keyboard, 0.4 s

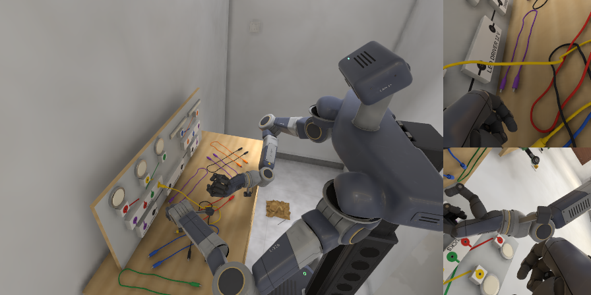R -37 648 658, -95 -19 26, -27 0 -96, 11, tips 17 29 106, 18 65 108, 6 43 74, -10 40 66, -21 39 60. L -151 828 591, -14 99 -4, 25 0 -97, 11, tips 17 -28 106, 18 -65 108, 7 -43 74, -10 -40 66, -21 -40 59. Base. Camera 878, 1 59 80, 100 -2 0

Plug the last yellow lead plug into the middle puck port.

R> x1 L> a13 f25 s4 q4
